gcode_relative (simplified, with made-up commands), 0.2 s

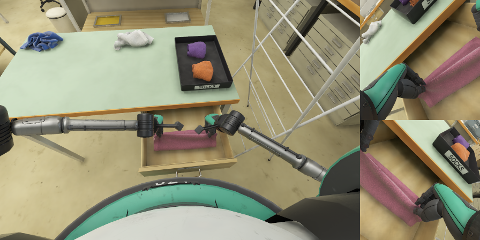R 366 -172 744, -17 -2 -99, 98 13 -17, 3, tips 17 33 125, 22 51 126, 1 51 126, -13 47 122, -27 49 109. L 379 52 755, -17 2 -99, -98 11 17, 0, tips 16 -39 125, 22 -51 126, 3 -49 126, -13 -47 121, -27 -49 110. Base. Head -6 57. Camera 89 -7 1367, 50 -5 -87, -10 -99 0

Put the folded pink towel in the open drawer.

T1 G91 G1 X13.1 Y0.1 Z-9.0 A-0.3 B2.6 C0.0 S0.0
T2 G91 G1 X15.1 Y0.3 Z-10.6 A0.2 B1.9 C0.0 S0.0
